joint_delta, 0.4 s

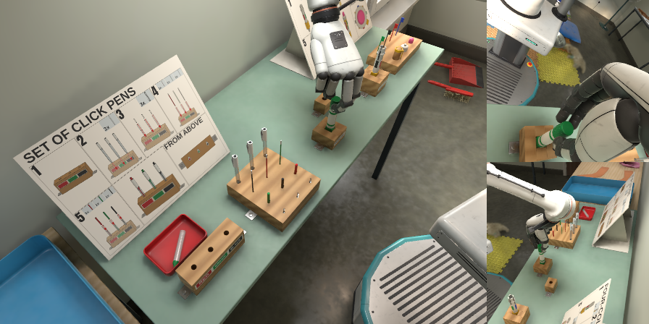R joints -19 34 71 -31 135 159, 547 237 146, 0 1 -100, -98 19 0, 22, tips 21 44 176, 34 87 178, 8 87 178, -14 59 80, -31 59 72. Torso joints 423. Camera 55 743 733, 57 -26 -78, -47 -88 -5

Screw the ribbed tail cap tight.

R423523464227627123506t500498500i500503500m500503500r500498512l500498506
